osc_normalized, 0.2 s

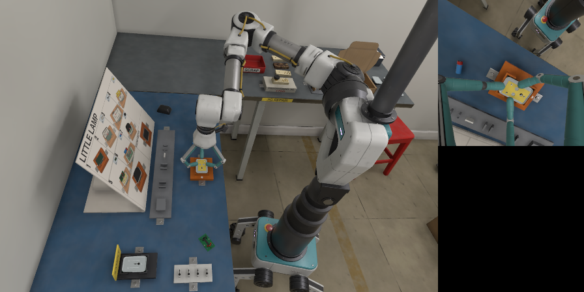R 459 -26 5, 0 0 -100, -21 98 0, 30, tips 0 -20 166, 20 10 167, -20 9 167. Base. Camera 393 627 864, 1 -67 -74, -98 -15 12

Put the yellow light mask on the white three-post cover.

[0.000, 0.000, 0.000, 0.000, 0.000, 0.000, 0.68, 0.000, -0.016, 0.003, 0.015, 0.011, 0.005, -0.016, 0.010, 0.005, 0.000, 0.000, 0.000]
